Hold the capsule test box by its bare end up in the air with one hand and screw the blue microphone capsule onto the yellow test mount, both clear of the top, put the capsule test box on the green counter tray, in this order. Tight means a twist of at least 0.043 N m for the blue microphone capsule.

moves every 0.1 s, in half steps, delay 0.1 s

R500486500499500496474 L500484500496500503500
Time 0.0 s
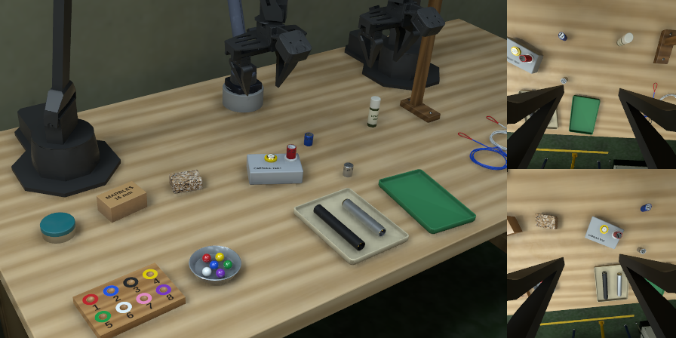C534 R511654538499600500584501554066 L573653571500600501584500554066

R502486500499470496500 L486482504487500506500
R502486500499426496500 L467478509473498512500
R502486500499386496500 L450472515460498518500
R502486500499366496500 L436466521453498521500
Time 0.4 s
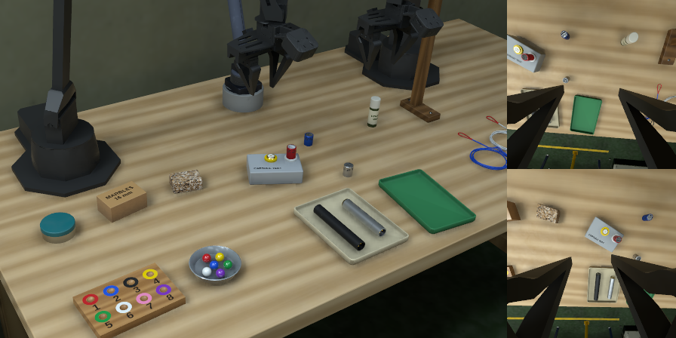C534 R511654538499600500561501580040 L570654572497600492583507555066

R502486500499362496500 L436472519451498525500
R502486502497360496500 L442480517453496527500
R502486502497360496500 L451486513454496529500
R502486502499360494500 L455488511454494531500
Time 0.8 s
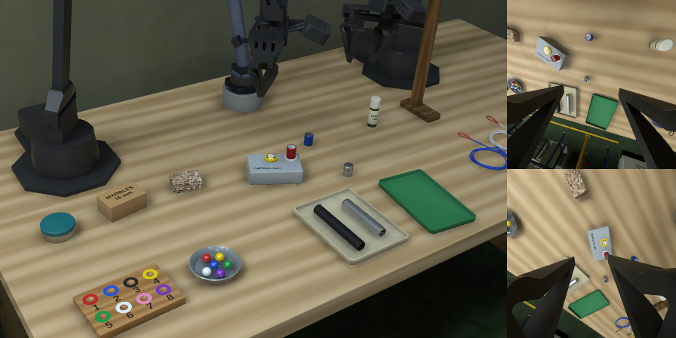C534 R511654538499600499482500598040 L560654574485594469579530553066

R502486502499362494500 L459490510456494533500
R502486500499362494500 L461490510459494534500
R505500503499382496500 L465492509459494534500
R514522510500412498500 L469492507459492536500
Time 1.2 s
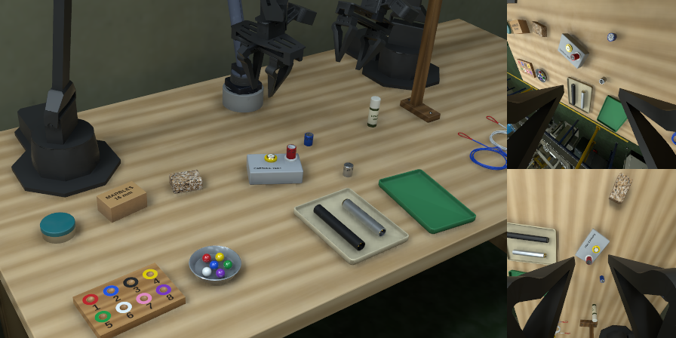C534 R512654538499600499416500554040 L554656575472582449570553547066

R521540517498438500500 L471494506461492538500
R526552525498448500500 L474496504461494538500
R528552526498450500500 L478504503465494537500
R528550524498452500500 L482514501469494535500
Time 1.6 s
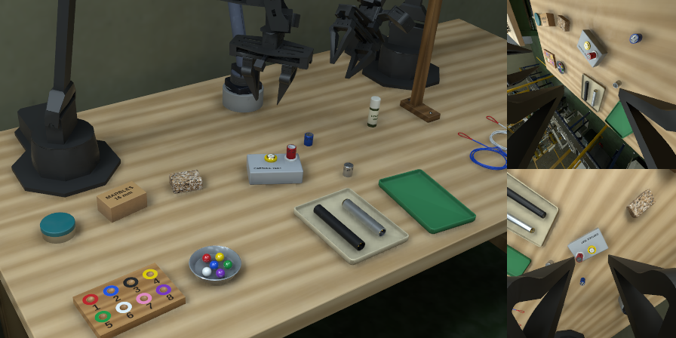C534 R515662541499600498403499522040 L550660575461564434556573538066

R530550524498452500500 L484518500471494535500
R530550524498452500500 L484516498471494535500
R530550524498450498500 L482520499471496537500
R532550524498450498500 L486524498471496539500
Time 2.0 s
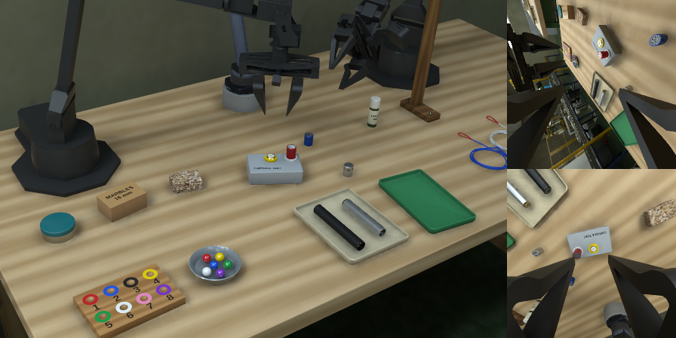C534 R519671544498600497400498494040 L547664576453545424539588528066

R534546523497452496500 L495526495469496537500
R540542522497452496500 L495526497469498537500
R540540524497452496500 L493526497469498539500
R540540524497452496500 L493528497469498539500
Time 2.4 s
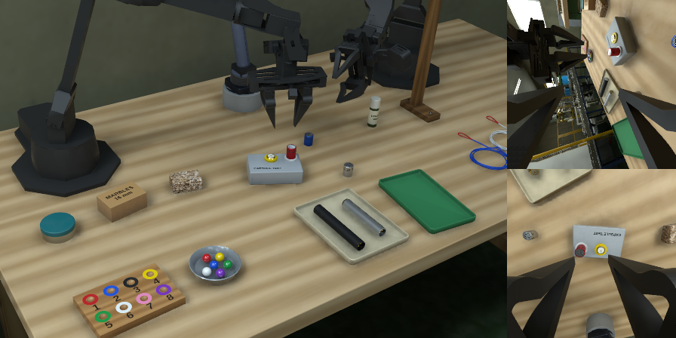C534 R524679548499600496406498467040 L546669575448523418519597515066

R538534523499458494500 L494526499469500537500
R533526519499466494500 L494524501473502534500
R528514512499476496500 L492516503479502525500
hold
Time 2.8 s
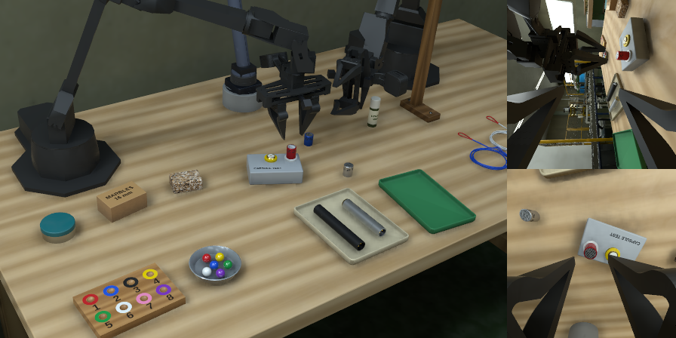C534 R528686551500600495415497447040 L546675574447501415500600501066

hold
L496494503496502503500
hold
L498494500
